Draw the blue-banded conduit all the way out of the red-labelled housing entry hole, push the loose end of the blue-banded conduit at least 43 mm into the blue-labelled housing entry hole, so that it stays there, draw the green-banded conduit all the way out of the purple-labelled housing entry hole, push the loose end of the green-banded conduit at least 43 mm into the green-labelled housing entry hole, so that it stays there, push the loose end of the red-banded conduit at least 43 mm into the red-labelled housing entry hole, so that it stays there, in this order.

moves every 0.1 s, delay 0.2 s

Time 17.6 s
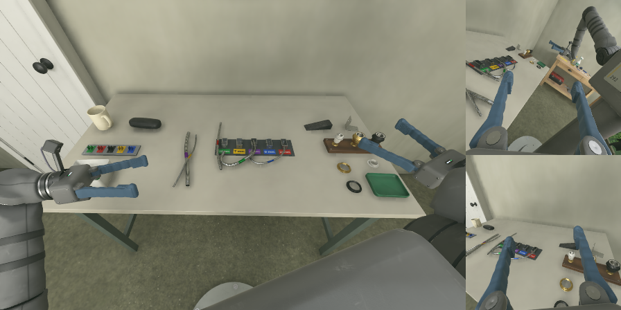C549 R599590348458507590590489543124e605508314 L441598319597507522523463410124e395633233

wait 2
R500501499500499498500
R501503496499498495500
R502505493498497490500e492500507
R504508490498495485500e488501511
R505510488497493481500e484502514
R506512484496490476500e481502516
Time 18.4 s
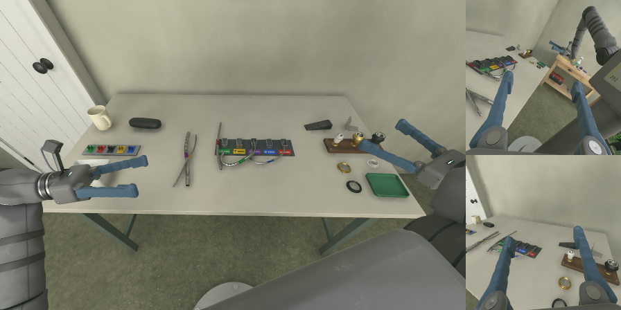C549 R599590347457510590588485544124e604508315 L441598319597507522523463410124e395633233

R507513480495488472500e476503519
R509513477495485468500e472505522
R510513474494481465500e468508525
R511512471493477463500e464512527
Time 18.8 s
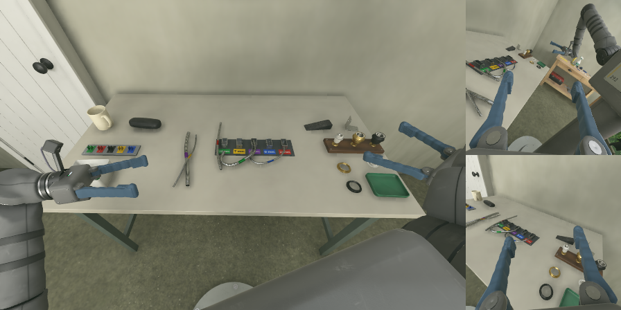C549 R601594342453524585578467553124e599509319 L441598319597507522523463410124e395633233

R512511468492473461500e460516529
R513508465491468460500e456521531
R515504463490463459500e452526531
R515499462488458459500e448532531
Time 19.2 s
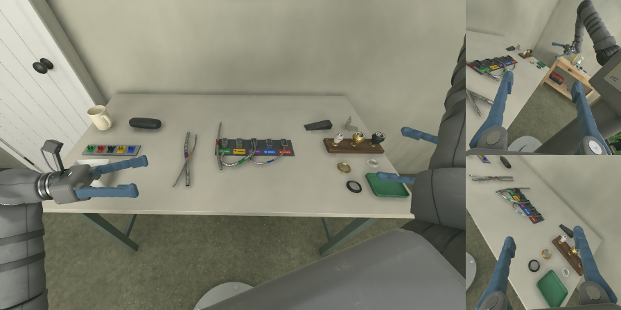C549 R604598333449549571547447570124e588512328 L441598319597507522523463410124e395633233

R514494462486453461500e444538530
R513489463484448463500e441545528
R511483466481444467500e439553525
R510477470478442470500e439560520
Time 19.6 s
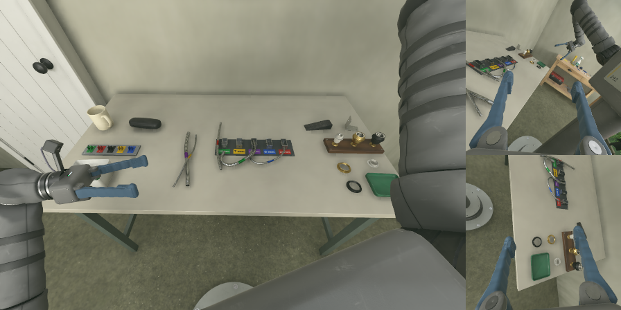C549 R609598321454578542488448584124e572520337 L441598319597507522523463410124e395633233

R511472478476446472500e441566515
R517470491478457471500e449571509
R528468509485473465500e462575504
R539465529496488458500
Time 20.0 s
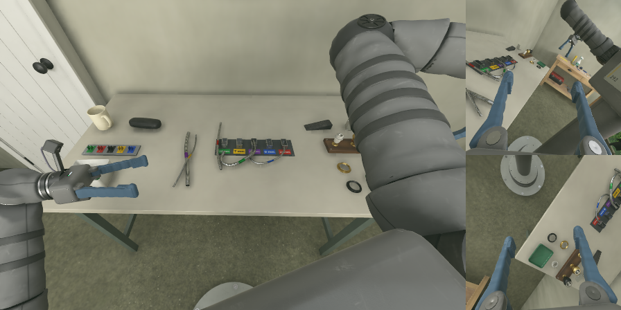C549 R612592311474597499427481565124e553538345 L441598319597507522523463410124e395633233

R544458548508497452500
R539451564518498449500e496579490
R525445578523494450500e500579484
R504444590525486453500e502579479
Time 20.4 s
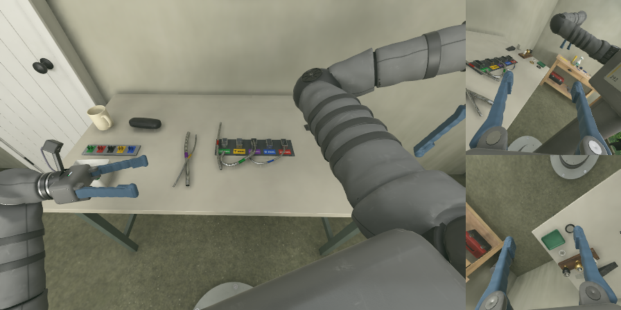C549 R623581317517598486415522547124e543561345 L441598319597507522523463410124e395633233

R478448600525478458500e504578473
R451460605523470464500e506577468
R423477606520463471500e508574463
R398499600516458478500e510571458
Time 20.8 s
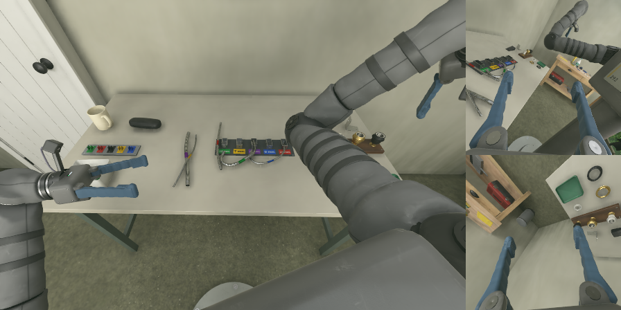C549 R627564342564576512429552548124e543586340 L441598319597507522523463410124e395633233

R377523589510454485500e511568453
R362546573502450489500
R360563554492448487500
R375570536482447475500e540545454
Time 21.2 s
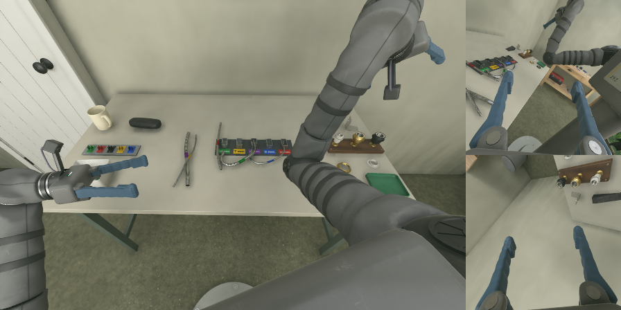C549 R600560374570551551431566530124e545609327 L441598319597507522523463410124e395633233

R404568523474448460500e557531463
R436561516471451448500e569517473
R460557512470455443500e572505480
R475555509472458442500e570497483
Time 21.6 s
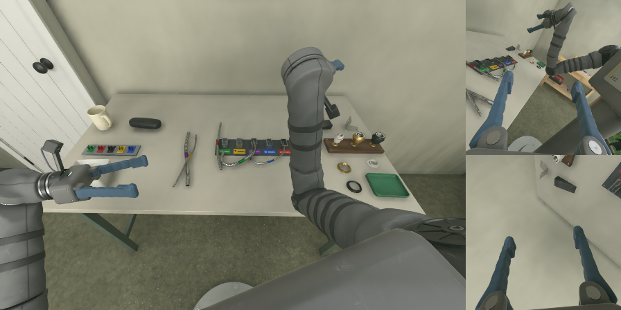C549 R561579389546546576446582483124e554624313 L441598319597507522523463410124e396633233

R483557505473461445500e566492485
R489559501473464449500e561489485
R494560497474467454500e555487486
R499560493476470458500e549486487
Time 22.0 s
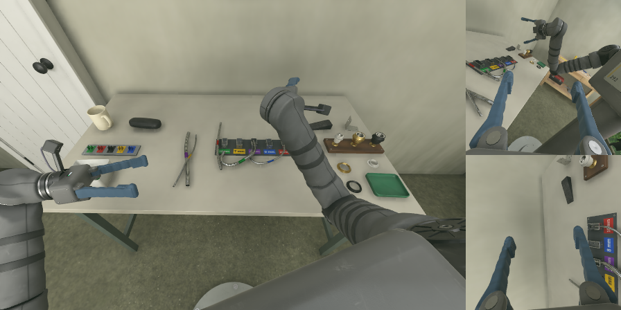C549 R550597392539545580518582445124e575626307 L441598319597507522523463410124e395633233

R502559490477473463500e544486487
R505554488479476468500e538486489
R507549488481480473500e532486491
R508543488484483477500e527487492
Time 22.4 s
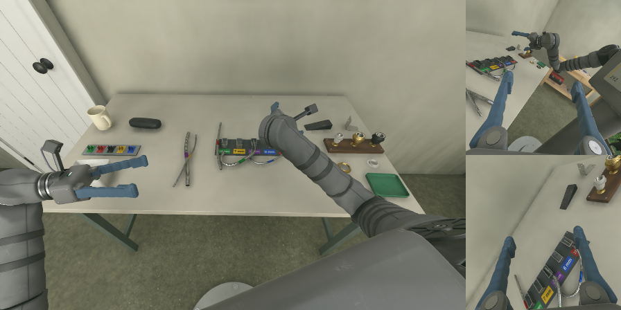C549 R548616391535549580569544443124e591622302 L441598319597507522523463410124e395633233

R508536489486486481500e522489493
R507528490489489486500e517491495
R505520492492492490500
R504512495495495494500
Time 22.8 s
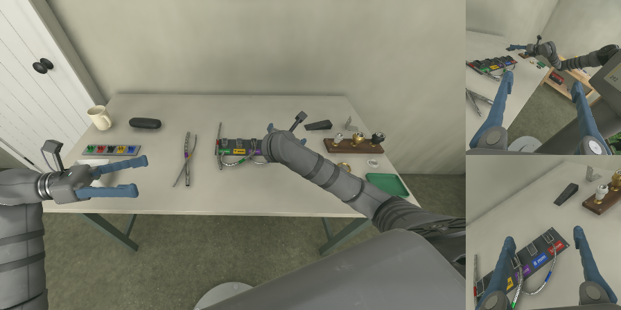C549 R550631387533555577588512454124e600618299 L441598319597507522523463410124e395633233

hold
hold
hold
hold
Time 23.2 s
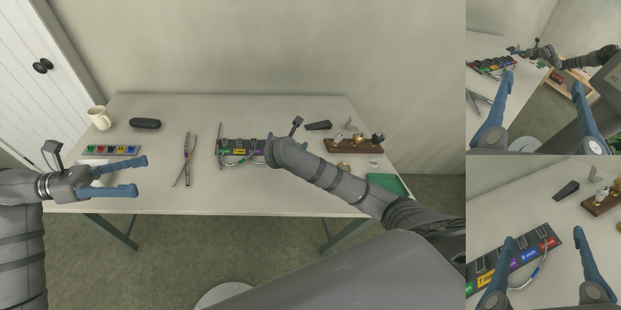C549 R552636385533557575592500460124e603616298 L441598319597507522523463410124e395633233

R500505502500500500460
R501510504500500500460
R501514505500500500460
R502516505
R502516505500500500460
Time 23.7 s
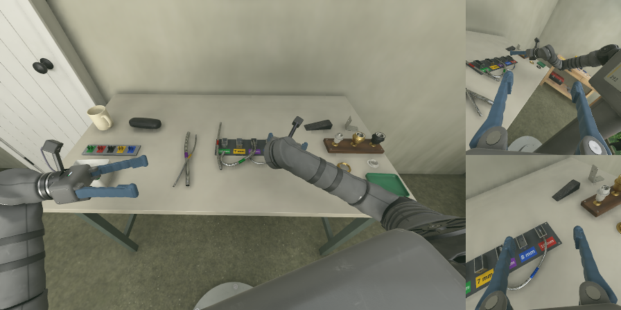C549 R552637385533557575592500460124e603616298 L441598319597507522523463410124e395633233

R502517506500500500460
R502517506500500500460
R502517506500500500460
R502516506500500500482
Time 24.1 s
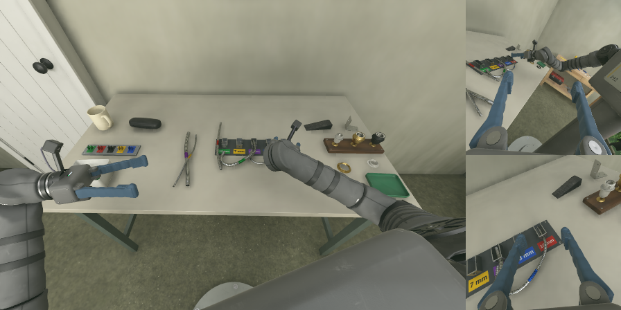C549 R553642387533557575592500460065e602618296 L441598319597507522523463410124e395633233

R502516505
R502516505
R501515504e500502497
R501515502
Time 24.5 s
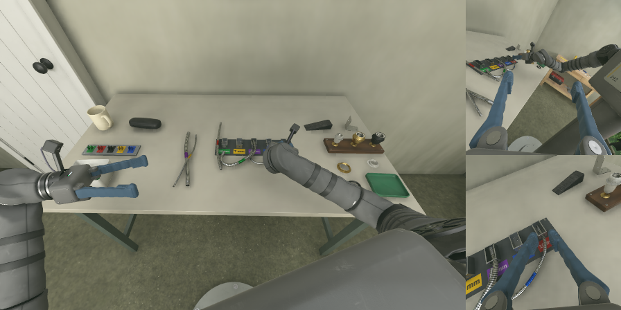C549 R553647389533557575592500460023e601620294 L441598319597507522523463410124e395633233

R500513501
R500509500
hold
hold
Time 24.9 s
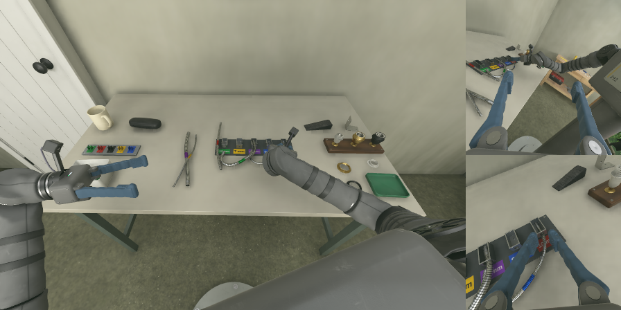C549 R554652390533557575592500460023e601621293 L441598319597507522523463410124e395633233

R500501500500500500477
hold
R500500500
hold
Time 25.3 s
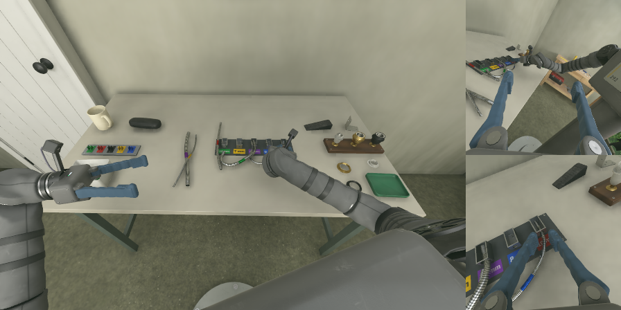C549 R554653390533557575592500460023e600622293 L441598319597507522523463410124e395633233

hold
hold
hold
hold
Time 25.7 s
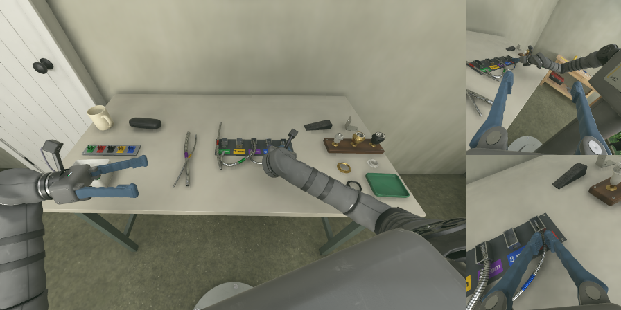C549 R554653390533557575592500460005e600622293 L441598319597507522523463410124e395633233

R500499492
R500498483
R500498474
R500497470
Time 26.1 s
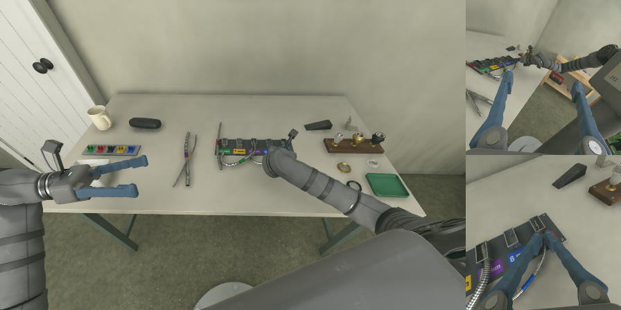C549 R554653389533557575592500460005e600622293 L441598319597507522523463410124e395633233

R500495467
R497492466500500500500e511496491
R486491469500498500500
R473492476500496500500
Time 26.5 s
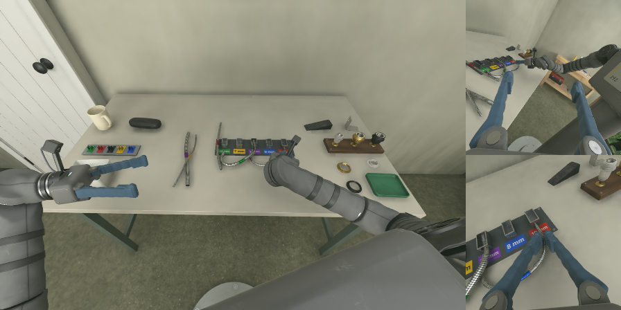C549 R554652379533557575592500460005e604621289 L441598319597507522523463410124e395633233

R461495486500493500500
R457497495500493500500
R465501503500494501500
R478502508500496501500
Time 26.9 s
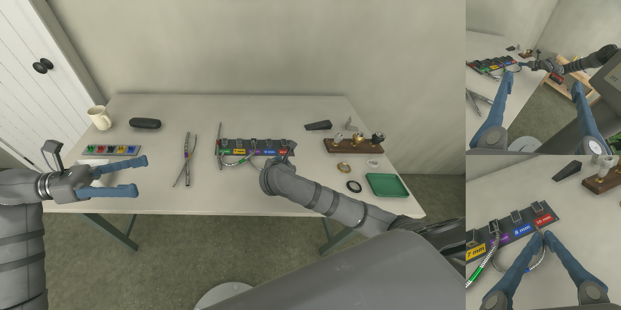C549 R545650372529557577593500464005e603622288 L441598319597507522523463410124e395633233

R490503508
hold
hold
hold
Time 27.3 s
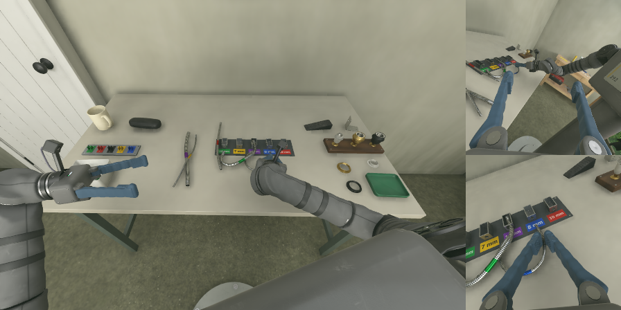C549 R538650374526558578595501468005e597626290 L441598319597507522523463410124e395633233

hold
hold
hold
hold
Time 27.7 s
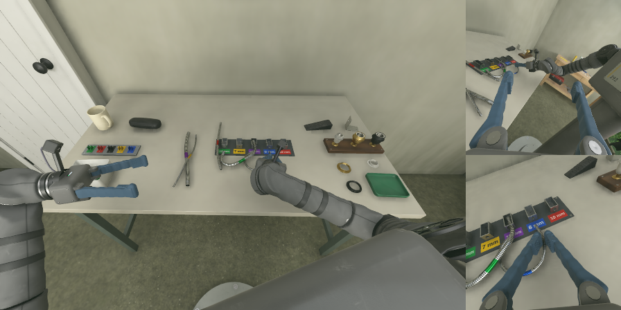C549 R538650374525558578595501469005e597626290 L441598319597507522523463410124e395633233

hold
R501497501
R501493503500501500500e500496507
R501493503
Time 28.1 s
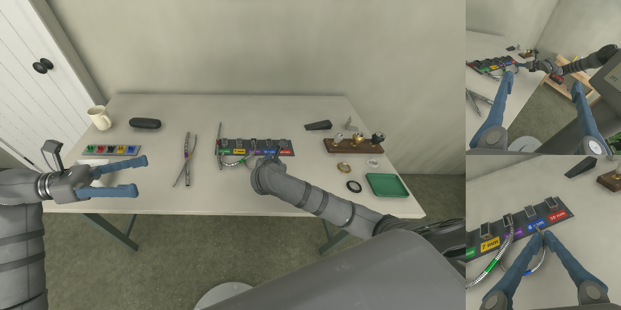C549 R538650374525558578595501469005e597626290 L441598319597507522523463410124e395633233

hold
hold
hold
hold
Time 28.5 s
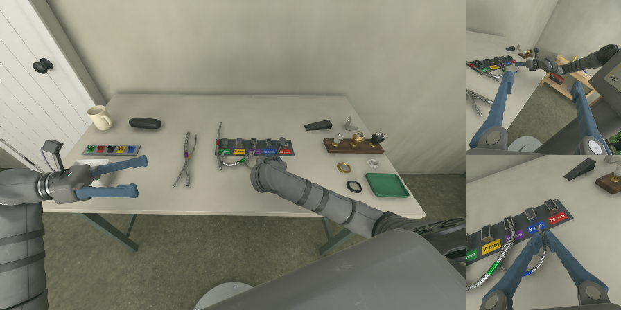C549 R538649375526558578595501468005e597625291 L441598319597507522523463410124e395633233

R500501499505500500500
R500503498509500499500
R499505497513500499500
R499505497513499499500
R499503498510499500500
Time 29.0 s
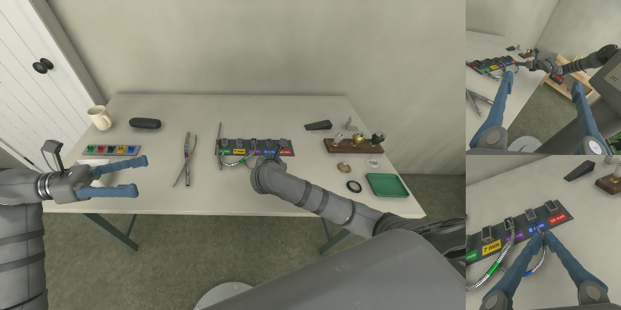C549 R538649375526555580595502468005e597625290 L441598319597507522523463410124e395633233

hold
hold
hold
hold
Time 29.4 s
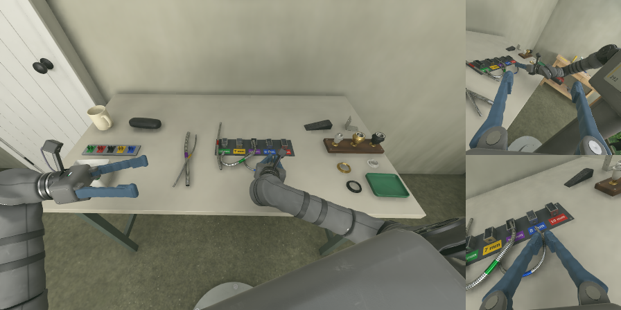C549 R538650374526545586595505469005e598627286 L441598319597507522523463410124e395633233

hold
R500500502
R501500504500501500500
R501500506
R501500507
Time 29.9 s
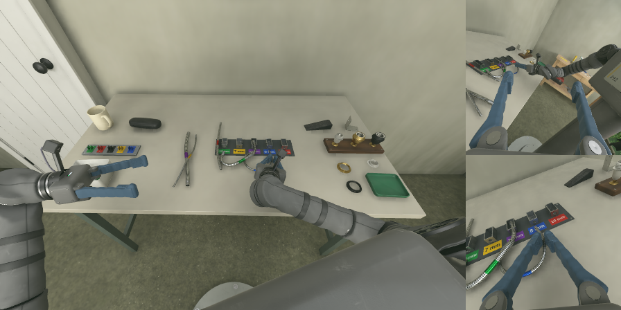C549 R538650374526545586595505469005e598627286 L441598319597507522523463410124e395633233

R501499507500501500500
R501499507
R501499507500501500500
R501499507
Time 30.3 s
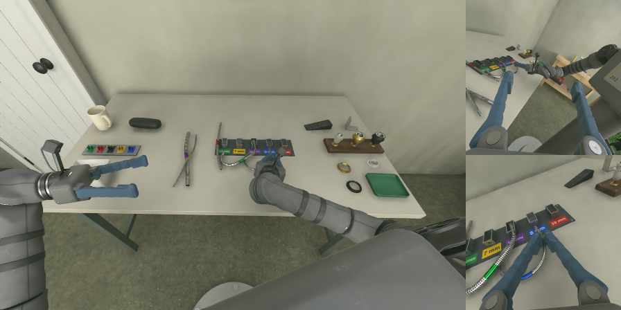C549 R538650376527545585595505468005e597627287 L441598319597507522523463410124e395633233

R501500506
R500501506
R500502505
R500502505
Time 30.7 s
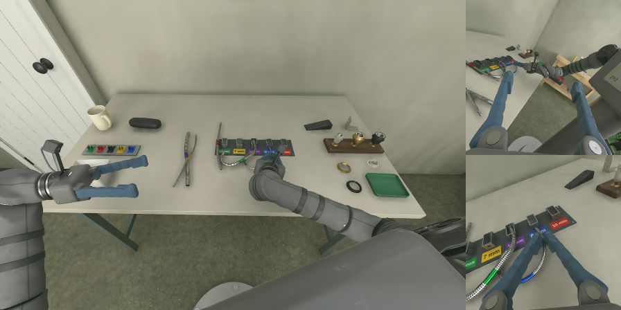C549 R539650379527544585594505467005e597627288 L441598319597507522523463410124e395633233

R500501505
R500501505
R500500504
hold
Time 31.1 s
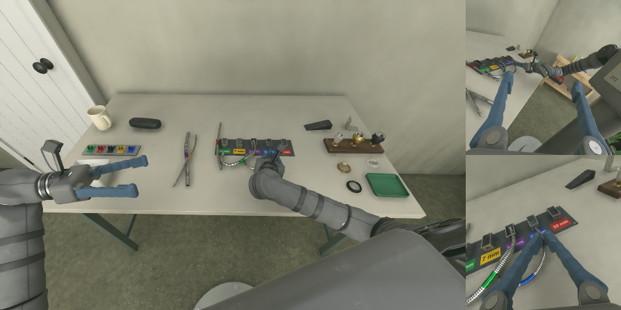C549 R539650380527544585594505467005e596627288 L441598319597507522523463410124e395633233

hold
hold
hold
hold
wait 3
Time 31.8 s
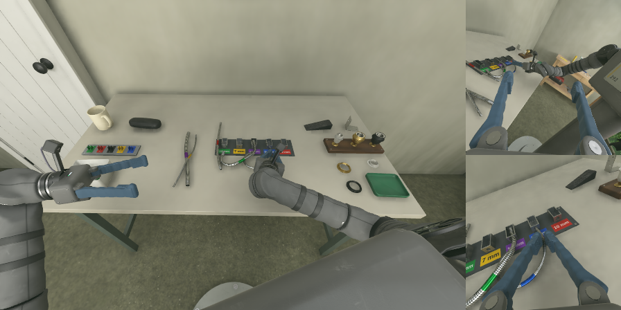C549 R539650381527545585594505467005e596627289 L441598319597507522523463410124e395633233

hold
hold
hold
hold
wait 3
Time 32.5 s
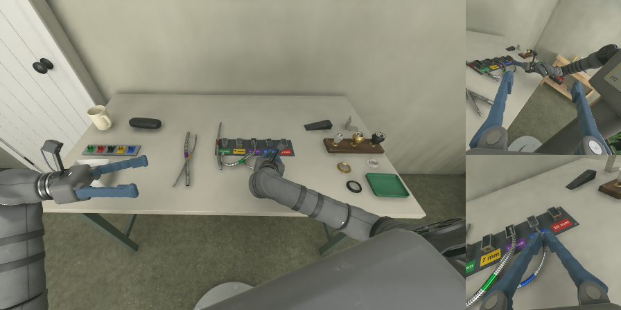C549 R539650381527545585594505467005e596627289 L441598319597507522523463410124e395633233

hold
R500501501
R499502506500498500500
R499504512500495500500
R499505517500492500500
R499506519500491500500
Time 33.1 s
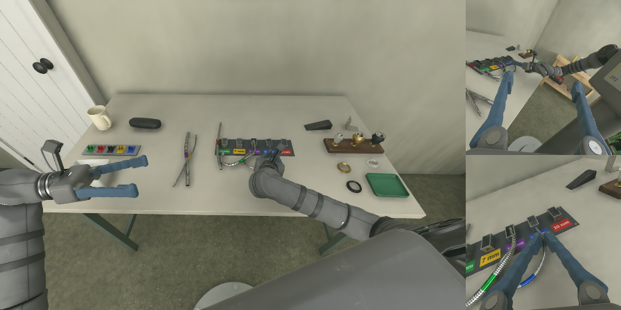C549 R539650381527545585594505467005e596627289 L441598319597507522523463410124e395633233

R498505518500491500500
R498504516500493501500
R499503513500495501500
R500501509e504494506
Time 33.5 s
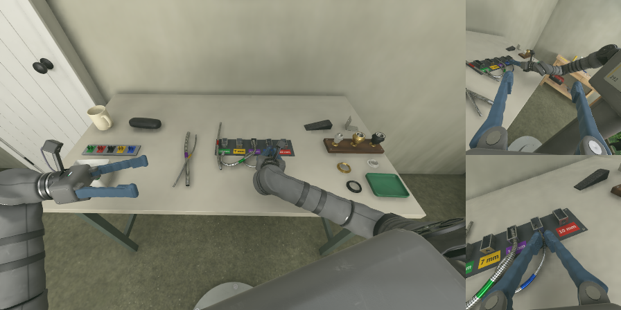C549 R538652386521544587596505474005e599624290 L441598319597507522523463410124e395633233

R500501506
hold
hold
hold
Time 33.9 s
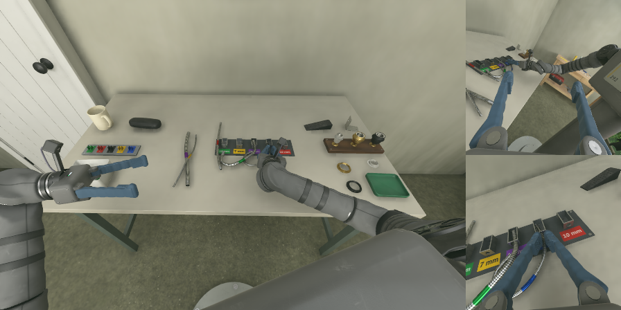C549 R538653390516545588598506479005e600622292 L441598319597507522523463410124e395633233

hold
hold
hold
hold
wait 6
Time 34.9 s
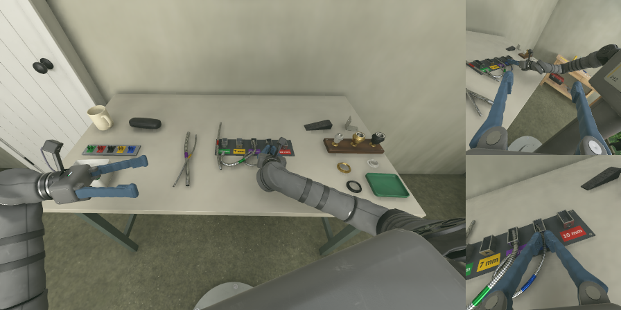C549 R538653390516545588598506480005e601622292 L441598319597507522523463410124e395633233

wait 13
R500499500
R500499500500500499515
hold
R500500500
hold
hold
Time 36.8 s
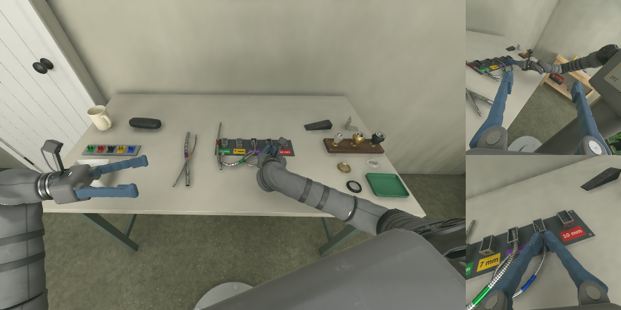C549 R538653390516545588598505480005e601622292 L441598319597507522523463410124e395633233

hold
R500499499
R500492498
R499483496
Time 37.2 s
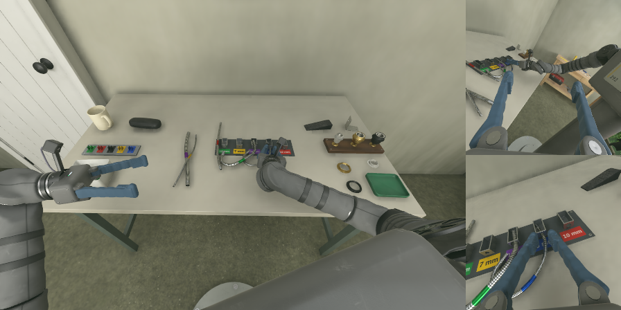C549 R538653390516545588598505480021e600622292 L441598319597507522523463410124e395633233

R497476493500501500500
R493473491499504500506
R487479489497510500500
R480487489495516501510
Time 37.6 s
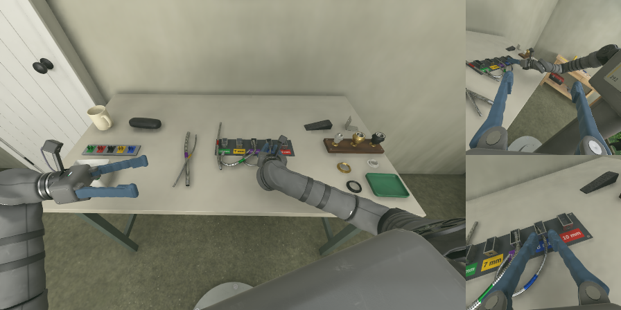C549 R538649389516545588598505480021e601621292 L441598319597507522523463410124e395633233

R473495487493520501500e437521522
R469500486493522501505e428519523
R467502485492523500500e423516521
R467503485492523501500e418518510
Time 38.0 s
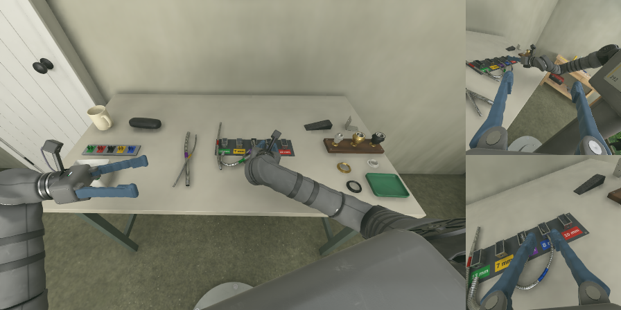C549 R533644386527548583594504467031e590626297 L441598319597507522523463410124e395633233

R470502487493520501500e419519497
R475502489494517501500e427518486
R484502492e449513486
R492502495498506500503
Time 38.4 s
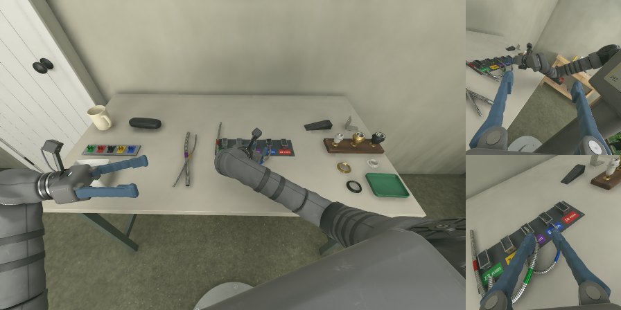C549 R523644382545555570583502445036e566631301 L441598319597507522523463410124e395633233

hold
hold
hold
hold
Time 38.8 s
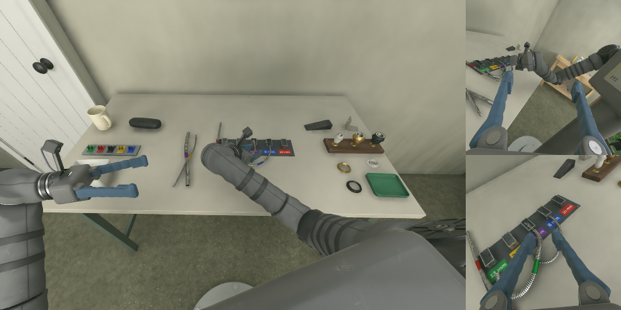C549 R519644380552557564578500437036e553635298 L441598319597507522523463410124e395633233

hold
hold
R503506504500498500500e507501498
R506512509500495500500e513502496
R508517512500493500500
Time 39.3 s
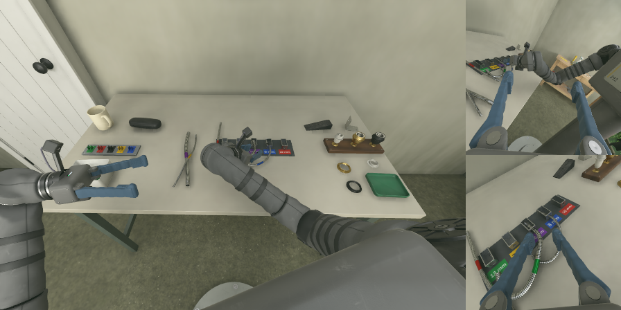C549 R519645380552557564578500437039e553635297 L441598319597507522523463410124e395633233

R507519512500493500500
R505519509
R503517506500496500496
R501512507500493500500
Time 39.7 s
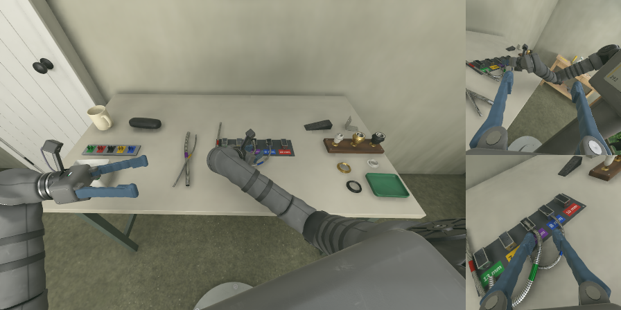C549 R521649383548557567581500442039e558635297 L441598319597507522523463410124e395633233

R500507510500488500491
R499503513500484500500
R498501515500482500492
R498500514500483501500
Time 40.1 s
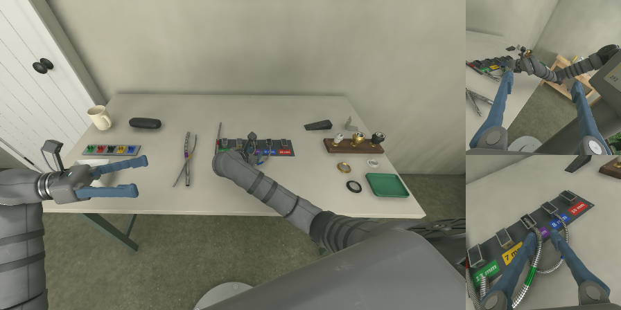C549 R522653386542557570586499449030e562635296 L441598319597507522523463410124e395633233

R498500512500484501500e528494500
R499500508
R500500505
R500500502500497500500
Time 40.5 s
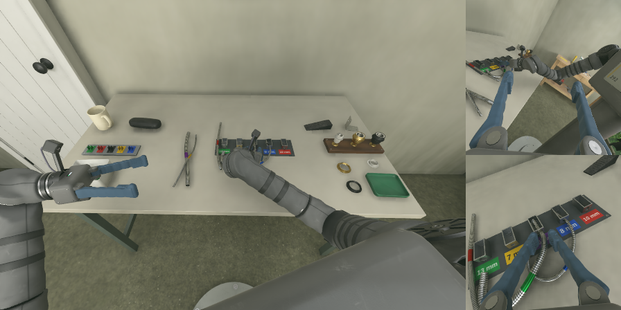C549 R521653390529557577594499465022e571633296 L441598319597507522523463410124e395633233

R501500501500499500478
hold
R500500500
hold
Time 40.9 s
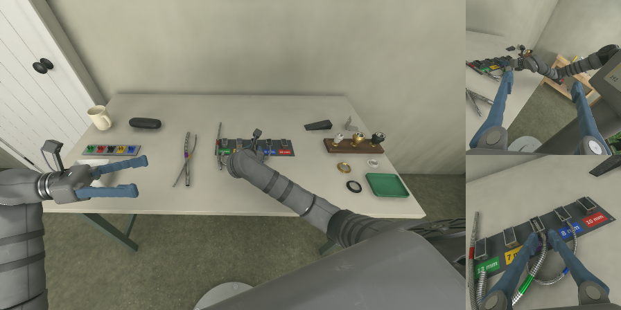C549 R521653391526557578595500468021e574632296 L441598319597507522523463410124e395633233

hold
hold
R500499493
R500498485
R499498477
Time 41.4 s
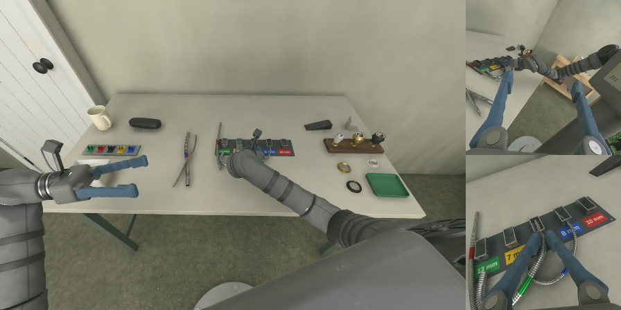C549 R521653391526557578595500468011e574632296 L441598319597507522523463410124e395633233

R499497472
R499494470
R499490470e506503491
R494485471
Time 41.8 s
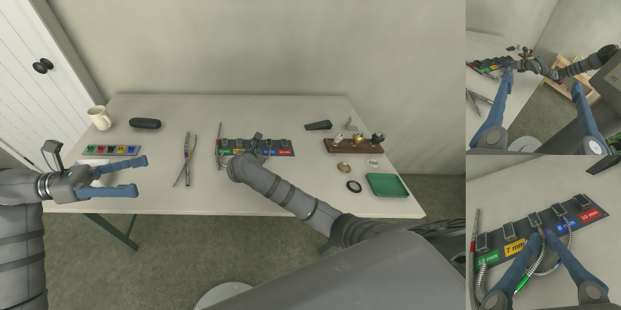C549 R521653385526557578595500469011e575633294 L441598319597507522523463410124e395633233

R486482473
R470485481499500500500
R455491489499499500500
R444496497e447505509
